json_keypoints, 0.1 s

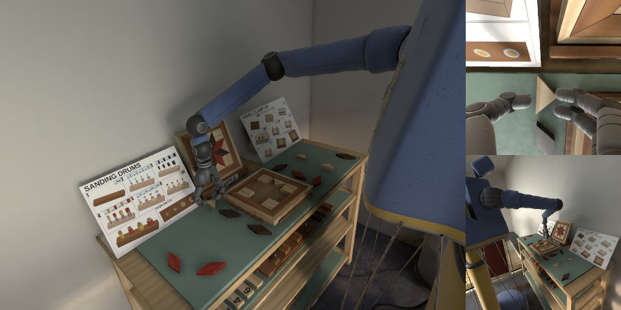R 788 -14 42, 1 0 -100, -30 -95 0, 37, tips 0 -31 158, 15 29 160, -15 29 160. Camera 132 752 773, 49 -74 -46, -86 -51 -10
{"arm": {"points": [787.1, -14.2, 162.0, 796.5, 13.4, 42.2, 779.5, -41.3, 41.9], "thumb": [0.0, -31.1, 158.4], "index": [15.2, 28.8, 159.8], "middle": [-15.2, 28.5, 159.9]}}

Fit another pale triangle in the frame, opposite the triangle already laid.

{"arm": {"points": [787.8, -14.2, 151.4, 795.9, 12.0, 31.4, 779.5, -40.4, 31.4], "thumb": [0.0, -28.7, 158.5], "index": [15.2, 26.8, 159.9], "middle": [-15.2, 26.7, 160.0]}}
